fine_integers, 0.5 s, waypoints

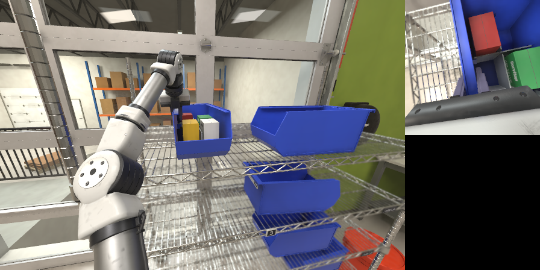R 861 -11 613, 50 -5 -87, 0 -100 6, 18. Base. Head -10 17. Camera 262 -16 712, 94 -17 -29, -18 -98 0
86110,-1133,61286,29834,183,7938,1781,0,0,0,-1764,2962

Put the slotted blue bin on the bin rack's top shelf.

86172,-1225,60819,29828,187,7934,4482,6,3,1,-1775,2962
